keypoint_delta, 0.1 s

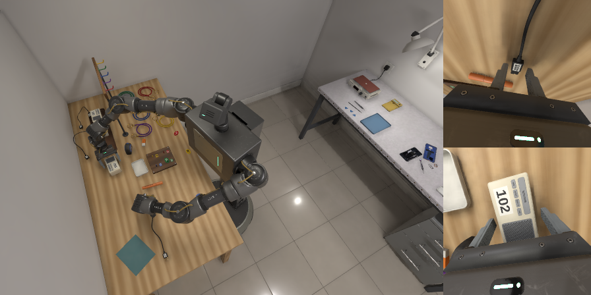R -688 1410 802, 18 94 -29, -86 1 -52, 95. L -412 1420 539, -18 91 38, -90 0 -43, 38. Base. Camera 1450, 3 83 55, 100 -3 0

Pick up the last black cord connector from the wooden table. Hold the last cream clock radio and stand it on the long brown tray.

R500509500499500500499500500 L500511500499499500499500500 B500500500
